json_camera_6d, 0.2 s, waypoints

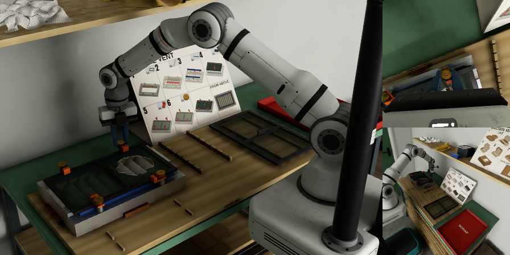R -223 42 1572, 1 88 48, 93 -18 31, 23. Camera 886, -1 -88 -48
{"arm": {"position": [-0.223, 0.042, 1.572], "rotation": [-0.355, -0.444, 0.823, 0.935, -0.181, 0.305], "gripper": 0.023}}

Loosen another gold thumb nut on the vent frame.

{"arm": {"position": [-0.224, 0.043, 1.571], "rotation": [-0.670, -0.348, 0.655, 0.742, -0.329, 0.584], "gripper": 0.000}}
